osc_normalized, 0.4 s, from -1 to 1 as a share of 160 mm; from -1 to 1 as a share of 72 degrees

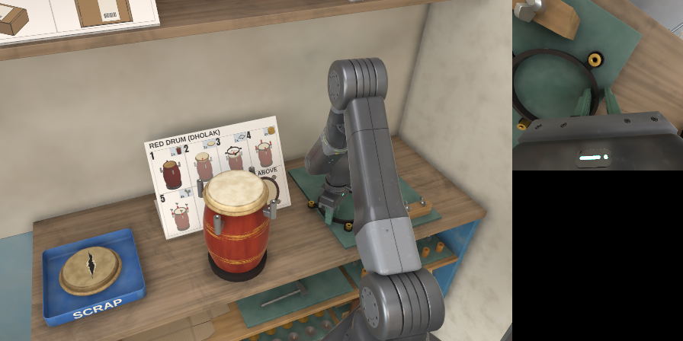R 452 -312 25, 0 0 -100, -21 98 0, 25. Base. Camera -112 510 967, 59 -52 -62, -66 -75 0

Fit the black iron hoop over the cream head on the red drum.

[-0.002, -0.003, 0.001, 0.000, 0.000, 0.000, 1.00, 0.000, 0.000, 0.000]
